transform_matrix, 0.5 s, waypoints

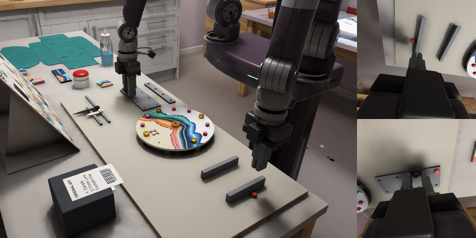R 399 -288 40, 1 0 -100, -1 -100 0, 27. L 365 317 94, 1 0 -100, 0 -100 0, 3. Base. Camera 862 685 562, -50 -70 -51, -83 56 3
right matrix: 1.000 -0.005 0.007 0.399 -0.005 -1.000 0.000 -0.288 0.007 0.000 -1.000 0.040; gripper: 0.027
left matrix: 1.000 0.001 0.011 0.365 0.001 -1.000 0.004 0.317 0.011 -0.004 -1.000 0.094; gripper: 0.003
base: 0.000 0.000 0.000

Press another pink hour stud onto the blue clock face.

right matrix: 1.000 -0.005 0.009 0.399 -0.005 -1.000 -0.001 -0.287 0.009 0.001 -1.000 0.035; gripper: 0.007
left matrix: 1.000 0.001 0.011 0.365 0.001 -1.000 0.003 0.317 0.011 -0.003 -1.000 0.094; gripper: 0.006
